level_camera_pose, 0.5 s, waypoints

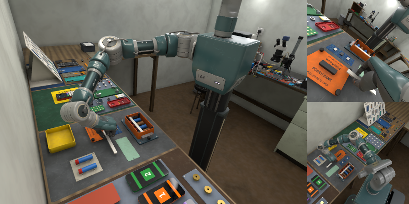R -157 555 597, 2 100 9, 80 -7 60, 1, tips 17 36 124, 16 57 126, 7 45 62, -10 43 56, -22 42 51. Base. Camera 591, 4 52 85, 100 -8 0
R461639399502600509580493560001t500500500i500500500m500500500r500500500l500500500 B500500500

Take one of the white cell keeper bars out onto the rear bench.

R461642399501600509579494561000t501515495i502485495l501499501
